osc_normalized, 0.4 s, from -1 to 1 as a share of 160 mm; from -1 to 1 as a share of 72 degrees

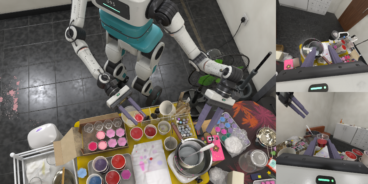R 467 375 241, 21 97 -14, 98 -21 0, 43. L 371 642 320, 78 6 -63, 45 -74 49, 52. Camera 792 590 1347, -36 -25 -90, -56 83 0

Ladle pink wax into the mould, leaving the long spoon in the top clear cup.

[0.000, 0.000, 0.000, 0.000, 0.000, 0.000, 0.35, -0.192, 0.172, -0.274, -0.070, -0.106, 0.167, 0.28]
